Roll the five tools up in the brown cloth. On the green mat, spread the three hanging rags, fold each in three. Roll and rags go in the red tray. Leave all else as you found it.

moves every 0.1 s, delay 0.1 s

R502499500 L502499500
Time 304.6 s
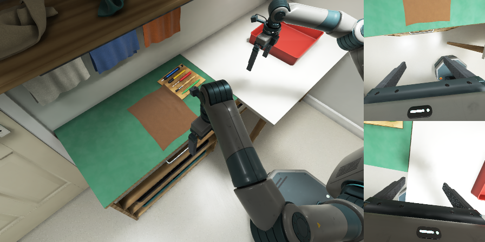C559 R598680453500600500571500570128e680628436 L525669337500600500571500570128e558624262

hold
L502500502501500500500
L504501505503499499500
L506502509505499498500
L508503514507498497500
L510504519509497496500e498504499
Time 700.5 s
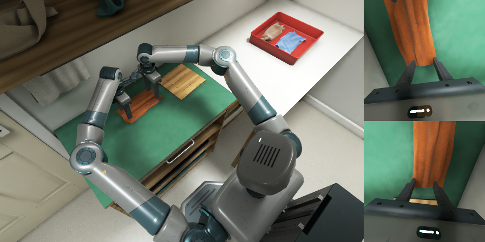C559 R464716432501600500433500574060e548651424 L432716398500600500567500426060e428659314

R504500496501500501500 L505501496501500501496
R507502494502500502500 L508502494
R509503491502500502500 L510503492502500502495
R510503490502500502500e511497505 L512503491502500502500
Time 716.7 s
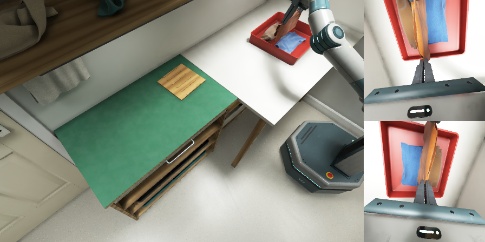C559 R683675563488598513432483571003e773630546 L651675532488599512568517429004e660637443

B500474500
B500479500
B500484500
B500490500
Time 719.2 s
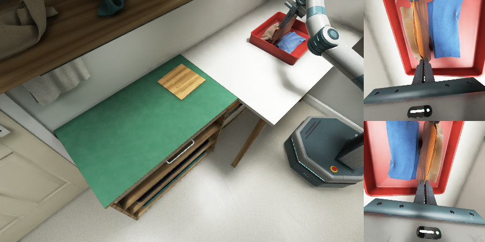C559 R688693578481596519432474569003e785638562 L657693547482597519568526431004e664647452

R505512495502500502500 L505512495502500502500
R508510492502500502500 L508510492502500502500
R510509491502500502500 L509508490502500502500
R510509490502500502500 L510508489503500502500
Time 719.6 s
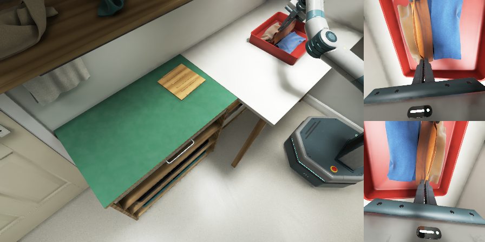C559 R690698577479596521433470568003e788640564 L658698546479596521567530432004e662648449

R511509489503500503500 L510509489503500503500
R511509489503500503500 L510510489503500503500
R511510489503500503500 L511511489503500503500
R511511490503500503500e511500505 L511511489503500503500
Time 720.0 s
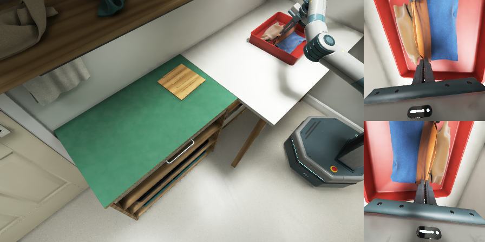C559 R693701573476594524434466567003e793640567 L662701542476594524566535433004e659649444

R510511489503500503500 L510511489
R511511490503500503500 L510511489502500503500
R510511489502500503500 L510511489503500503500
R511511490503500503500 L511511490503500503500
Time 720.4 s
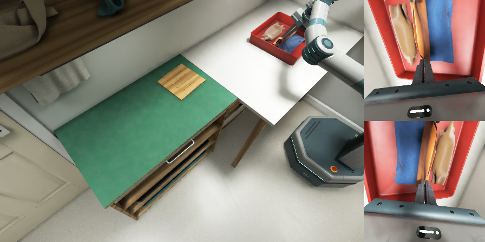C559 R696705570472592528436461566003e798640569 L665705539472592527565539434004e656651441

R511511489503500503500 L511511489503500503500
R511511489503500502500 L510511489503500503500
R510511489503500502500 L510510489503500503500e496503494
R510510490503500502500 L510510490503500502500e496502493
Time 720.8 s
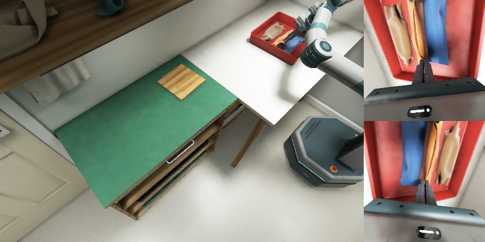C559 R700709566469590531437456564003e801641570 L668709535469590531563544436004e654652438

R510510490502500503500 L510509490503500502500
R509508491 L509509491502500502500
R508507492501500502500 L508507492
R507506493501500501500 L507506493501500501500
